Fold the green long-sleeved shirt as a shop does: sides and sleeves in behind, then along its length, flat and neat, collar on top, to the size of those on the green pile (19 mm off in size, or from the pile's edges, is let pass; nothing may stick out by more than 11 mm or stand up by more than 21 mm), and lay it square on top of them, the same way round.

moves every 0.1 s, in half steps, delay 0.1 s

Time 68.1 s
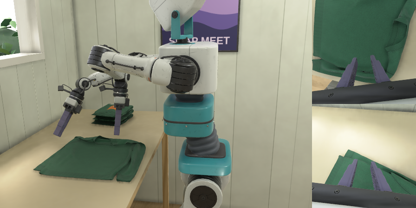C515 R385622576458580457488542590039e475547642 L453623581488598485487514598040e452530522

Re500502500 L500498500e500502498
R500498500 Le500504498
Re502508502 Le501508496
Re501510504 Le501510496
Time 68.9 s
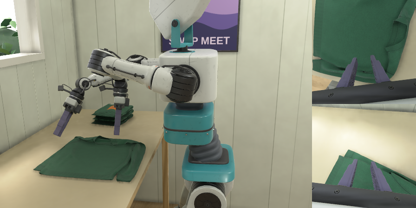C515 R385622576458580457488542590039e476550643 L453623581488598485487514598040e452533521

Re502518502 Le503518495
Re502520502 Le503520495
Re502520502 Le503520495
Re502520502 Le503520495
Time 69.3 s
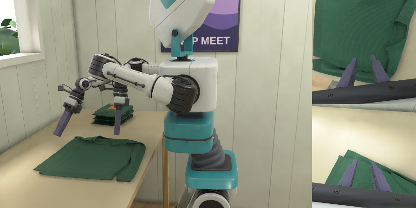C515 R385622576458580457488542590039e476554644 L453623581488598485487514598040e452537519

Re502520500 Le505520497
Re502520500 Le505520495
Re502522500 Le505520497
R500500500e502518500 L500500500e505518497
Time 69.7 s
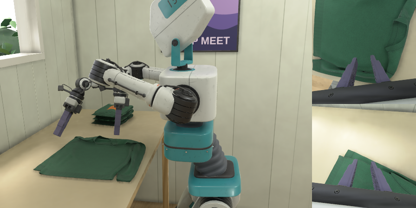C515 R385622576458580457488542590039e477559645 L453623581488598485487514598040e453542518

Re500514498 Le502516498
R500502500e500512498 L500502500e502512498
Re500508498 Le502508498
hold
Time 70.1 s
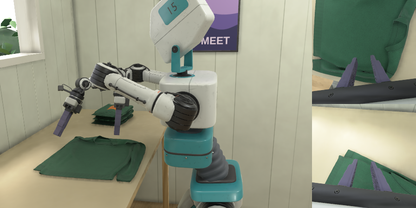C515 R385622576459580457488542590039e477562645 L453623581488598485487514598040e454545517

hold
hold
hold
R507502516501514494507 L487496465502502500500
R513502534503530488514 L472488429506506501500
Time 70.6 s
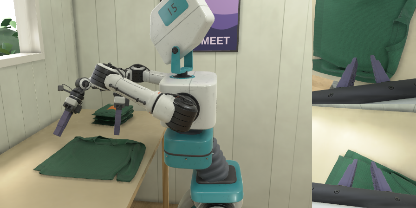C515 R385622576459580457488542590039e477563644 L453623581488598485487514598040e454546517

R515500536505534487500 L465484415506506501500
R519502535505532487520 L466488419506506501500
R521502535503532486500 L465490425504506501500e491492408
R521500533503534486508 L463490426503506503497e498494414
